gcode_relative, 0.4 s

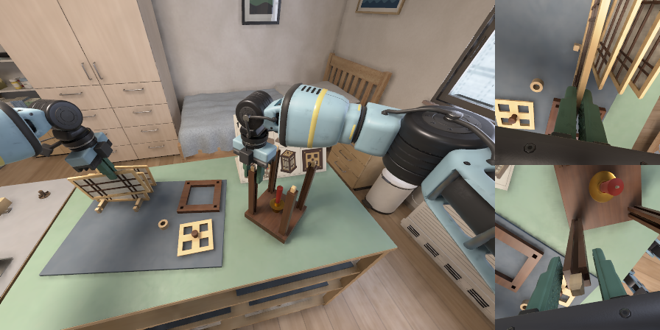R 539 -29 220, -1 0 -100, -63 -78 0, 36. L 567 412 208, 7 -11 -99, 100 8 6, 5. Base. Camera 148 -2 607, 75 -2 -66, -2 -100 0

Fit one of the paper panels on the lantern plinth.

T1 G91 G1 X-0.3 Y0.4 Z18.6 A0.5 B0.3 C-0.3 S35.5
T2 G91 G1 X-21.8 Y-82.6 Z41.5 A-13.4 B-4.5 C7.2 S0.1
